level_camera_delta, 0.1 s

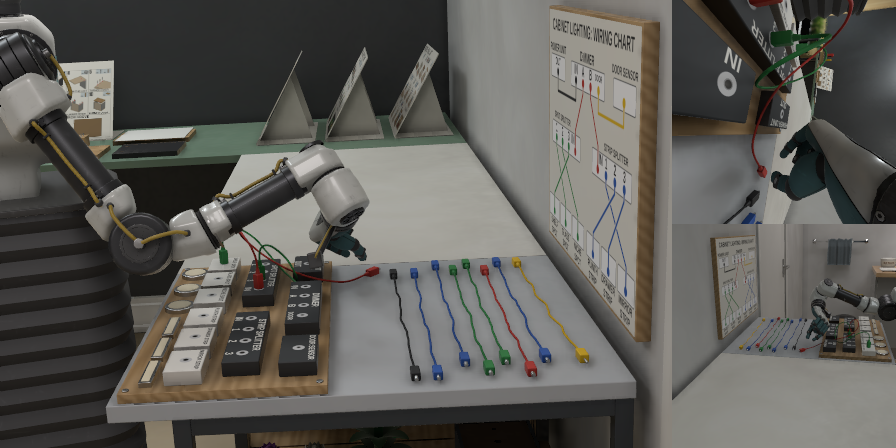R 2 489 1655, 50 67 55, -74 0 67, 12, tips 15 28 124, 15 66 126, 7 43 74, -10 40 66, -22 39 60. Base. Camera 1363, -1 25 97, 100 6 0

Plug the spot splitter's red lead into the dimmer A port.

R513512514500499500499t500500500i500499499m500500500r500500500l500500500 B500500500
